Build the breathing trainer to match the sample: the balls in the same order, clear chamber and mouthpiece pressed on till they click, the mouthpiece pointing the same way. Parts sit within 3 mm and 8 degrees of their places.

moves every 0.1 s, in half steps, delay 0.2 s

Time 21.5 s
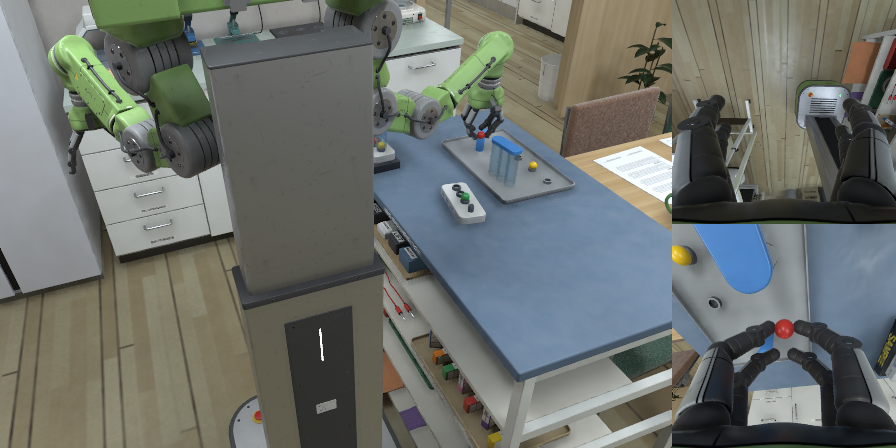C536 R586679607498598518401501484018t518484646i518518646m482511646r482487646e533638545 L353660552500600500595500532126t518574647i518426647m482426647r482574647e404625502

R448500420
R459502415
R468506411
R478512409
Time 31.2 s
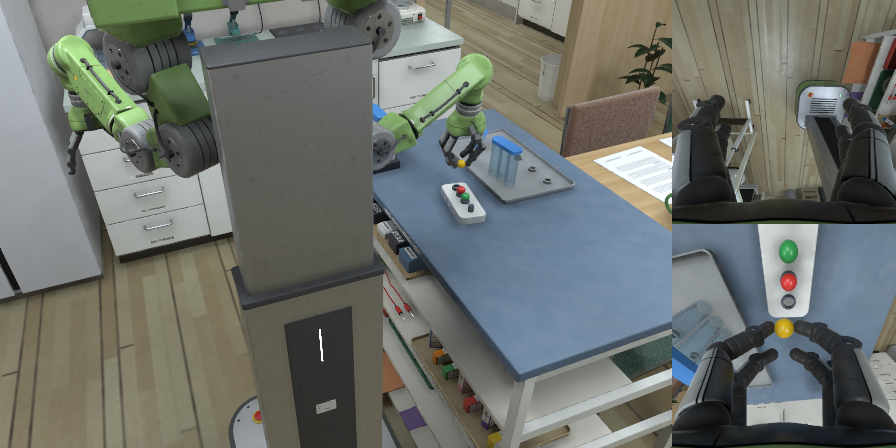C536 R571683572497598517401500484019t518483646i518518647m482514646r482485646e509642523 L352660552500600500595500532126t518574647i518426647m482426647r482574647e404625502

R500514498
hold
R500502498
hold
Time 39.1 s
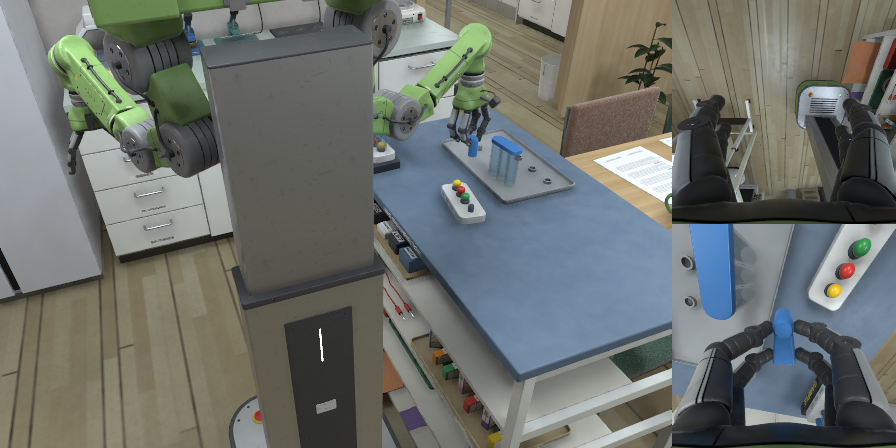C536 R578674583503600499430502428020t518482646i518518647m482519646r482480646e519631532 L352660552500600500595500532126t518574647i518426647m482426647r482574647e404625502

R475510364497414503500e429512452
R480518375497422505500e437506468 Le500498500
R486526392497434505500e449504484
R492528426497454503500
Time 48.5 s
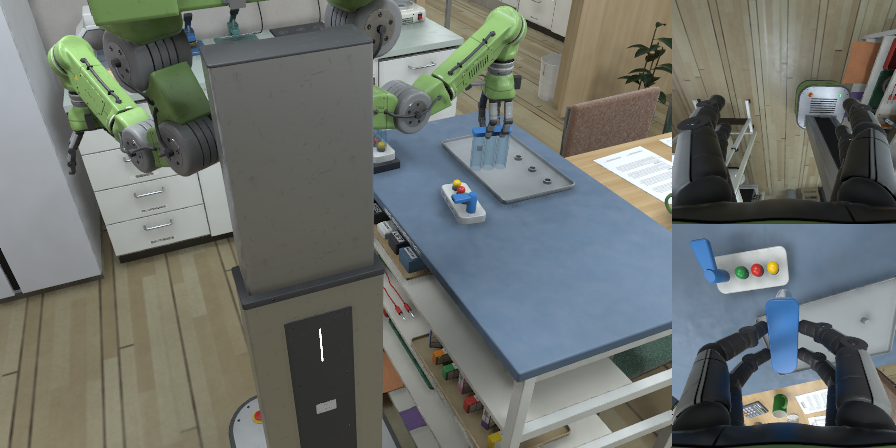C536 R589660572500600500520500598030t518476646i518522646m482523646r482477646e529626535 L352660552500600500595500532126t518574647i518426647m482426647r482574647e404625502

R469502475500590502500
R464502472500592502500
R459502469500590500500
R455504466500584500500
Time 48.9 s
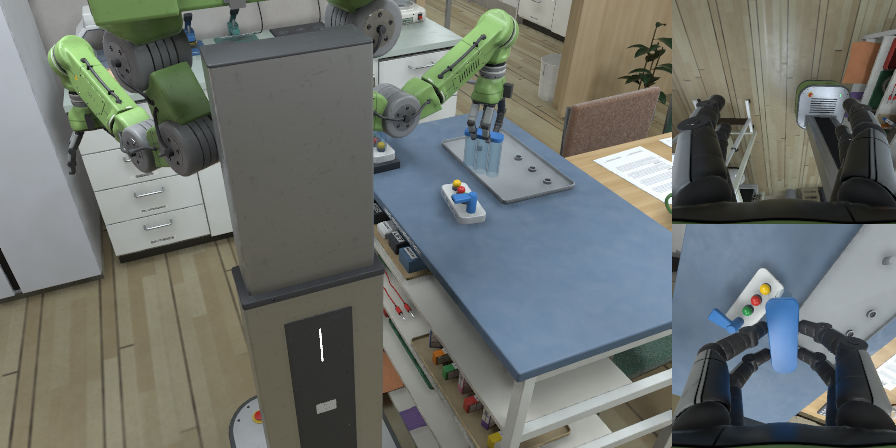C536 R583661568500600500571500571030t518476646i518522646m482523646r482477646e522626531 L352660552500600500595500532126t518574647i518426647m482426647r482574647e404625502

R453506466500574502500
R462508472500552502500
R475506481499532502500
R487506489499518502500
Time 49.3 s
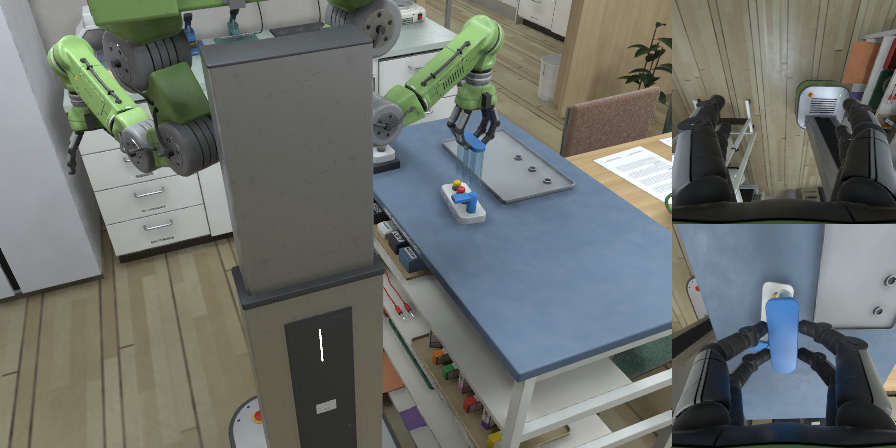C536 R573662561501600501597499523030t518476646i518522646m482523646r482477646e512628525 L352660552500600500595500532126t518574647i518426647m482426647r482574647e404625502

R494506493500510500500
R499504496500504500500
R500500498
hold
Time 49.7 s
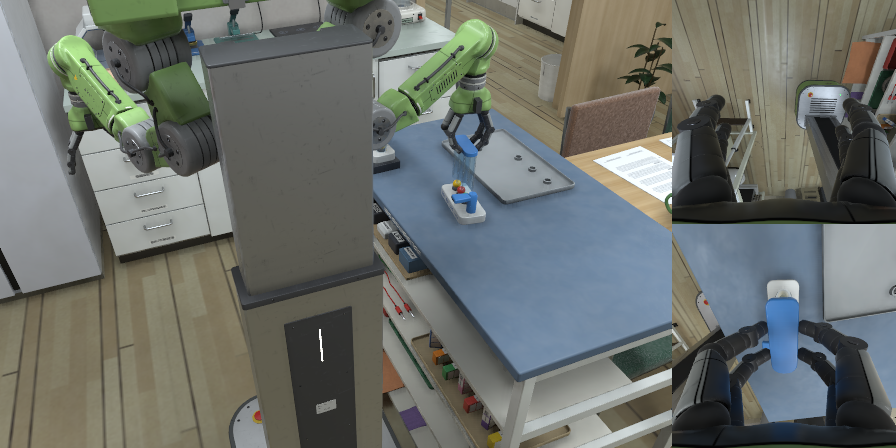C536 R572663560500600500599500516030t518476646i518522646m482523646r482477646e510629524 L352660552500600500595500532126t518574647i518426647m482426647r482574647e404625502

hold
R500508500t500508498i500488497m500488497r500513497
R500516500501500498500t500518493i500473489m500473489r500527489
R500518498t500530486i500459478m500459478r500542477
R501518498502500500500t500533483i500455473m500455473r500546472
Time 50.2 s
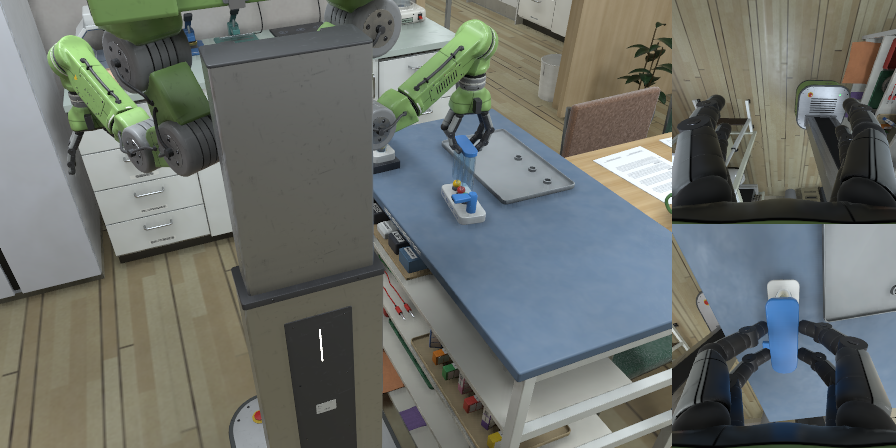C536 R572665560501600500599499516029t518477646i518522646m482522646r482477646e510631524 L352660552500600500595500532126t518574647i518426647m482426647r482574647e404625502

R502518500i500456473r500545473
R502518500e495510497
R500518498t500531484e493508496
R500520498e493510496
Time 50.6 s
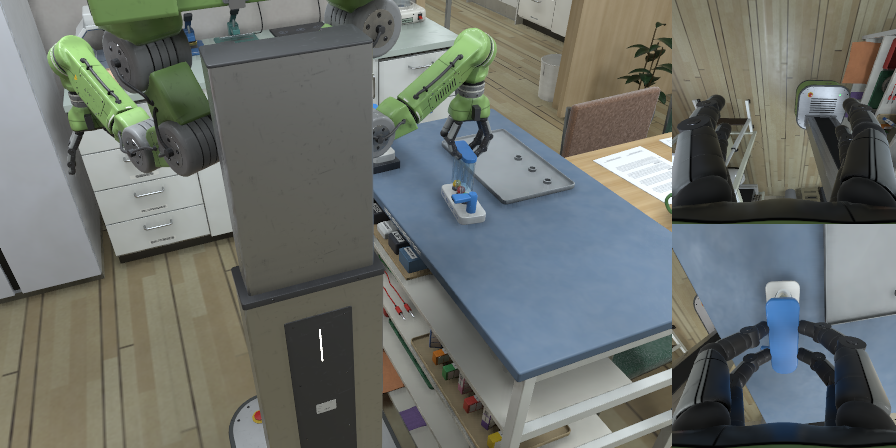C536 R572668560501600501599499516027t518478645i518521646m482521646r482478646e510634523 L352660552500600500595500532126t518574647i518426647m482426647r482574647e404625502

R500520498e495508497
R500518498e495506497
R500518498e495506497
R500522498e495508497
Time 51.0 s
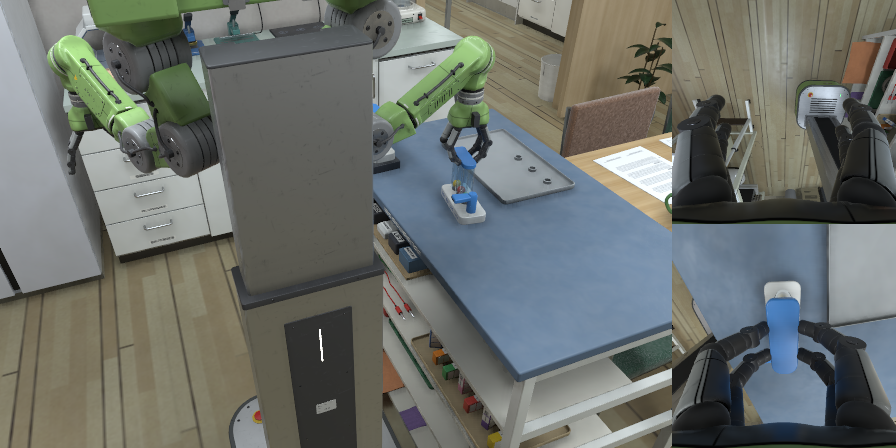C536 R572673560501600501599499516027t518478645i518521646m482522646r482479645e509635523 L352660552500600500595500532126t518574647i518426647m482426647r482574647e404625502

R500530500
R502534500
R502532500
hold
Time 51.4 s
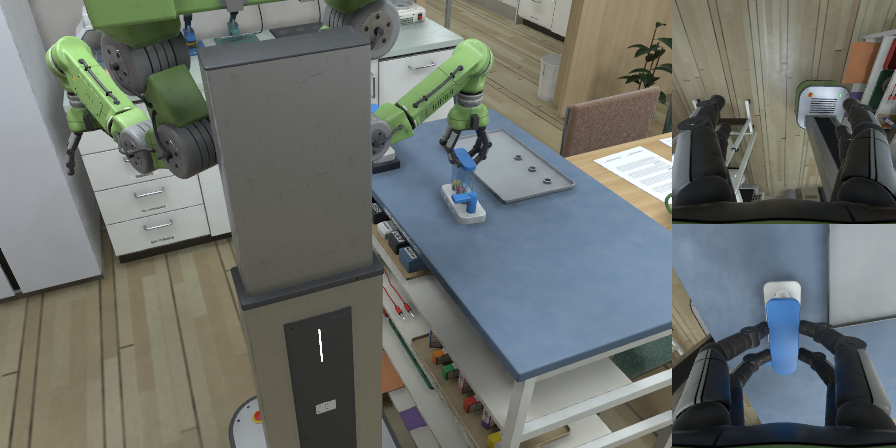C536 R572673560502600502599497516027t518479645i518522646m482522645r482479645e509636523 L352660552500600500595500532126t518574647i518426647m482426647r482574647e404625502

hold
R500518500t500516494i500475490m500474490r500524491
R500504500t500501500i500500501m500499500r500501500
R502502500t500499500m500500501r500499500
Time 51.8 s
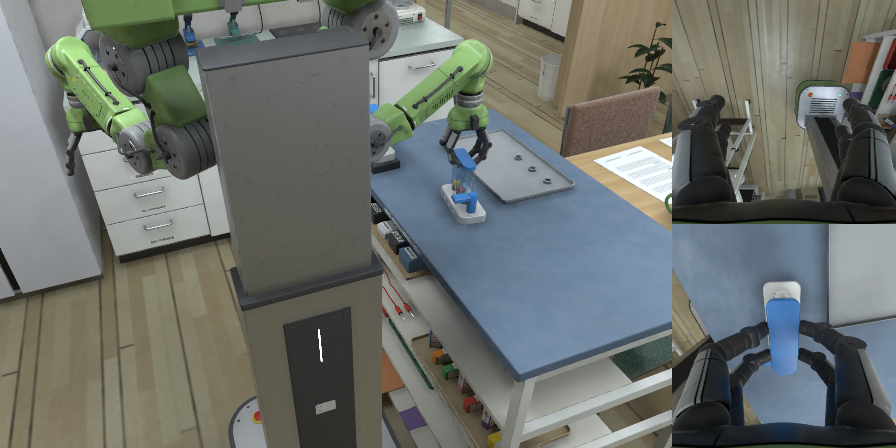C536 R572673560502600502599498516027t518479645i518522646m482522646r482479645e509635523 L352660552500600500595500532126t518574647i518426647m482426647r482574647e404625502

Rt500499500i500501500m500501500
Rt500499500i500501500m500501500r500500499
Rt500499500i500502500m500502500r500499500
Rt500493501i500508500m500508500r500493501
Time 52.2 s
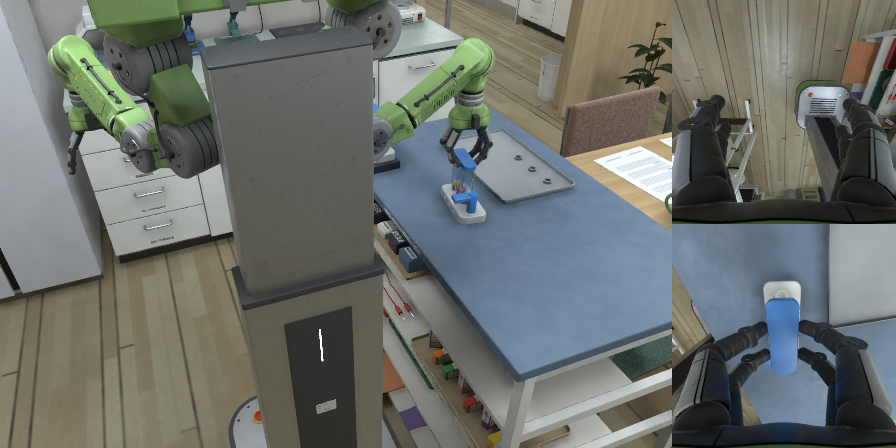C536 R572673560501600501599499516032t518476645i518524646m482524646r482476645e509635523 L352660552500600500595500532126t518574647i518426647m482426647r482574647e404625502

Rt500492501i500510500m500509500r500491502
Rt500495501i500506500m500506500r500494501
R500496500t500498500
R501478498t500494500i500506500m500506500r500493500
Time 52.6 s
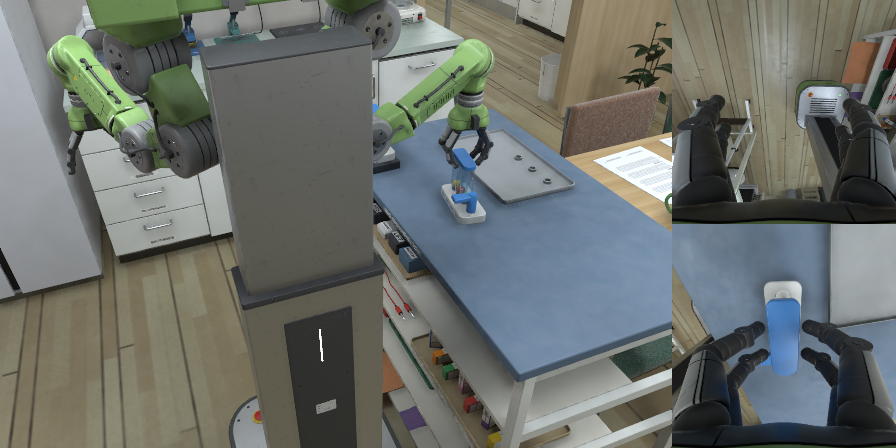C536 R572673560501600501599499516048t518469646i518532647m482532646r482469646e508635523 L352660552500600500595500532126t518574647i518426647m482426647r482574647e404625502

R507460496501500498500t500488500i500511500m500511500r500488500
R531448492502500493500t500488500i500512500m500512500r500487500
R555446489506500490500
R573452486507500488500r500496500
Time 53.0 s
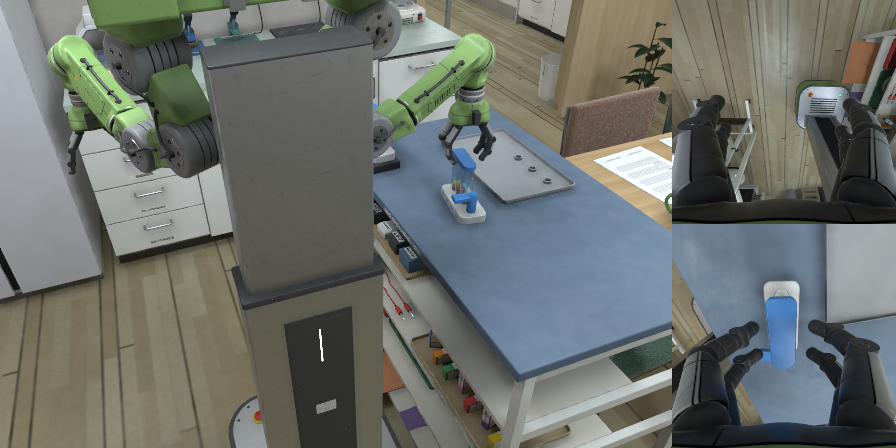C536 R573668560502600502599497516063t518460646i518539647m482539646r482461647e510631524 L352660552500600500595500532126t518574647i518426647m482426647r482574647e404625502

R581458485509500486500
R583462484509500486500
R581464485509500486500
R563470487507500488500
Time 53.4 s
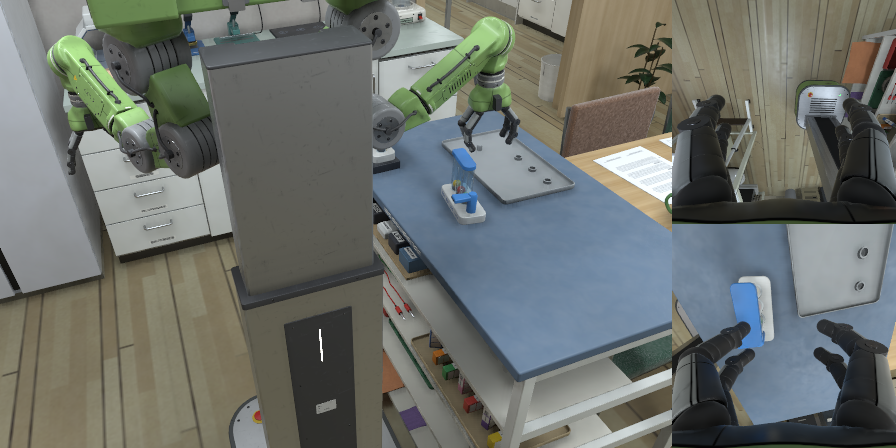C536 R591657557512599508598487516074t518455646i518545647m482545646r482455647e520629527 L352660552500600500595500532126t518574647i518426647m482426647r482574647e404625502

R543476490504500491500
R521484495502500493500
hold
hold
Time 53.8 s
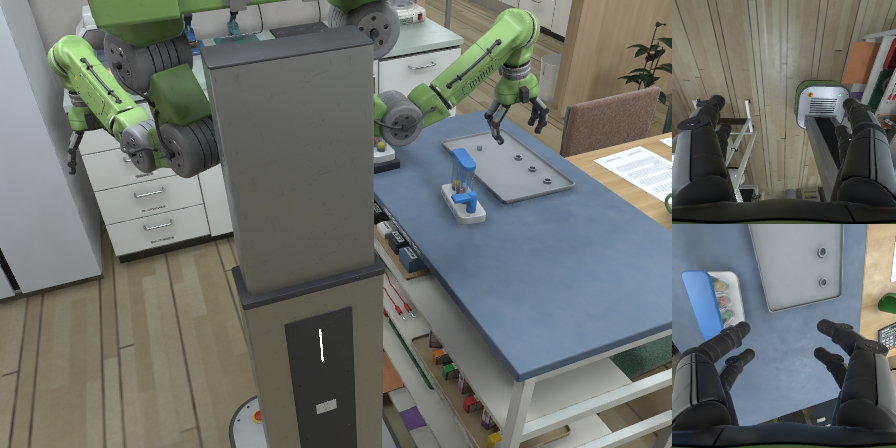C536 R602652555518598512597480515074t518455646i518545647m482545646r482455647e527629528 L353660552500600500595500532126t518574647i518426647m482426647r482574647e404625502

hold
R500500498
hold
hold
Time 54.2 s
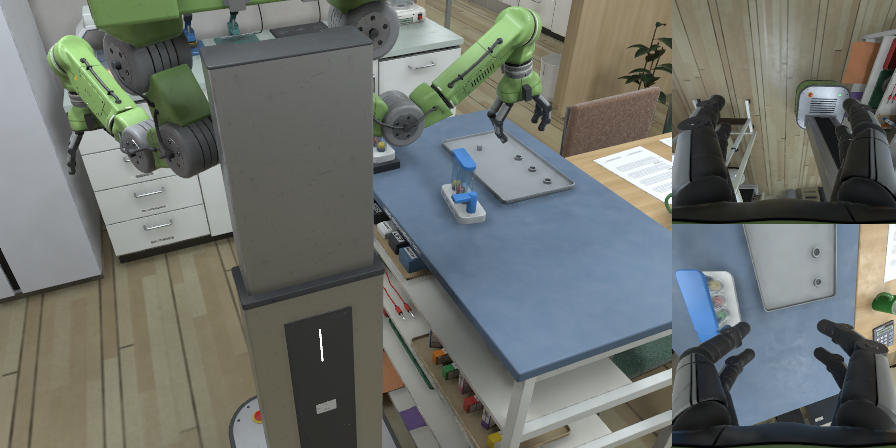C536 R602651555519597512597479515074t518455646i518545647m482545646r482455647e526629528 L352660552500600500595500532126t518574647i518426647m482426647r482574647e404625502

hold
hold
hold
hold
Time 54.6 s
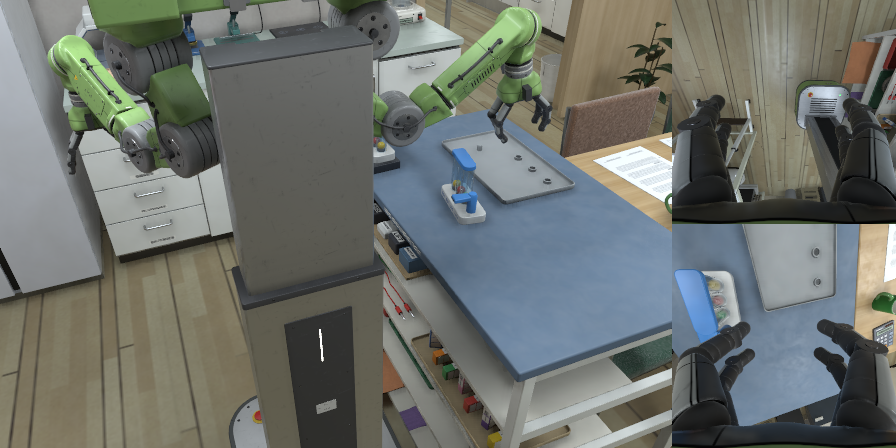C536 R602652555519597512597479515074t518455646i518545647m482545646r482455647e526629528 L352660552500600500595500532126t518574647i518426647m482426647r482574647e404625502

hold
hold
hold
hold
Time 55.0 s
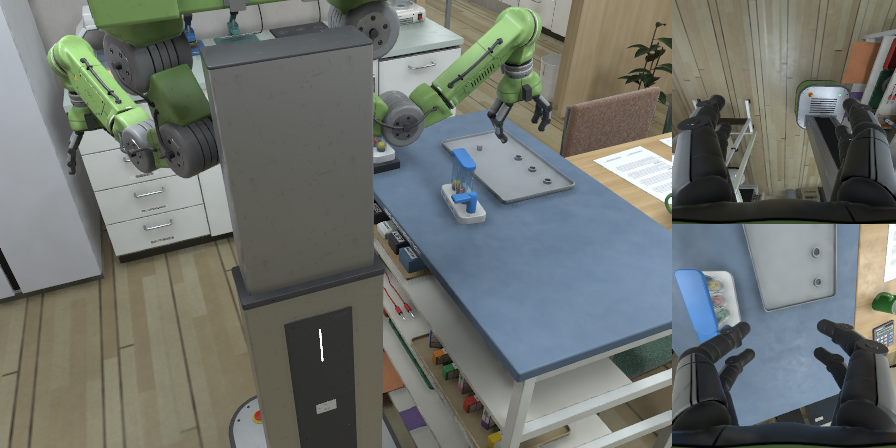C536 R602652555519597512597479515074t518455646i518545647m482545646r482455647e526629528 L352660552500600500595500532126t518574647i518426647m482426647r482574647e404625502

done
